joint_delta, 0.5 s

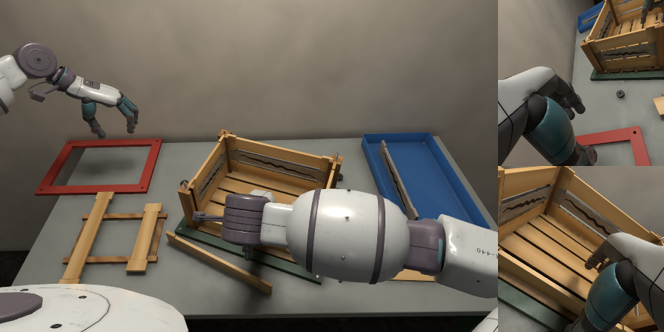R joints 132 38 -97 134 52 -88 96, 611 -12 86, 3 0 -100, 100 3 3, 83, tips 22 -12 152, 22 129 153, 8 54 97. L joints -20 105 61 94 121 -64 -38, 724 466 202, 0 0 -100, -64 77 0, 60, tips 22 -18 154, 30 -98 155, 6 -98 155. Torso joints 284. Base. Camera 191 -175 764, 65 28 -71, 36 -93 -3

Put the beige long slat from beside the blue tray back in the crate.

R503505503501505501495490t500508501i500490502m500500496 L500500500500500500500501t500500500i500500500 B500500500
